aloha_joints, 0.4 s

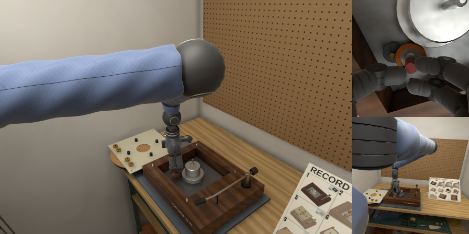R joints 95 42 -122 99 -61 0 -83, 750 -295 89, 0 1 -100, -65 -76 0, 4, tips 0 -16 158, 15 14 161, -15 7 158. Torso joints 888. Base. Camera 121 -862 796, 67 58 -47, 63 -77 -5
[1.664, 0.726, -2.136, 1.726, -1.059, -0.002, -1.457, 0.02, 0.000, -0.016, 0.158, 0.015, 0.014, 0.161, -0.015, 0.007, 0.158, 0.888, 0.000, 0.000, 0.000]

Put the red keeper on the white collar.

[1.661, 0.727, -2.137, 1.726, -1.056, -0.006, -1.458, 0.00, 0.000, -0.012, 0.156, 0.015, 0.009, 0.158, -0.015, 0.007, 0.158, 0.888, 0.000, 0.000, 0.000]
